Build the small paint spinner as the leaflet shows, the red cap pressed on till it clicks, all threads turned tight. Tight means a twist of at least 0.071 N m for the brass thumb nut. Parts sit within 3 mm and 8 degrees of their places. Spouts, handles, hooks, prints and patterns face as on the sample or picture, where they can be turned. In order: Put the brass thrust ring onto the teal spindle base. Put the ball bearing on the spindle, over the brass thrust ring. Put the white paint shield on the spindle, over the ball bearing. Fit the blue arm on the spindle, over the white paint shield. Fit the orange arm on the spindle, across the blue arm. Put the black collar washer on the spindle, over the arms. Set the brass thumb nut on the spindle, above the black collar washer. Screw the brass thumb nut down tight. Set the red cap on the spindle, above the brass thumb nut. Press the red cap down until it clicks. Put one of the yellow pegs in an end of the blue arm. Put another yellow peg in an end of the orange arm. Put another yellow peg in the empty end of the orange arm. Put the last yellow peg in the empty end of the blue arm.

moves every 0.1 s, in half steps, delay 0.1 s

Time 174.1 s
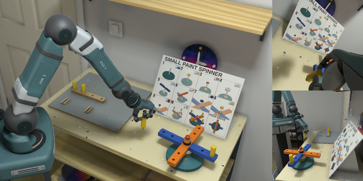C535 R517745539500600500592500540008t518531606i518562608m506545563e445621501

R572502401500526500500
R572504401498524499500
R571506403498522499500
R568508403498522499500
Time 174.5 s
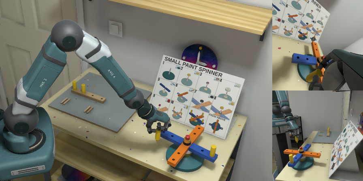C535 R531746519499600500597500523008t518531606i518562608m506545563e452624495

R558514416500520500500
R545518436500514500500
R527516460498508499500
R512508481
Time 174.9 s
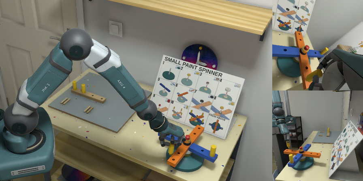C535 R542749505499600500599501511008t518531606i518562608m506545563e459628491

hold
hold
hold
R503502499
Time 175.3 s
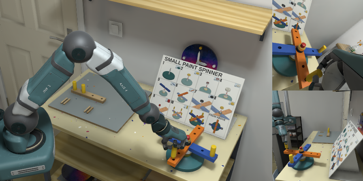C535 R543749503500600500599500510008t518531606i518562608m506545563e459629490

R504504498
R503506499
R500506500
R500506500
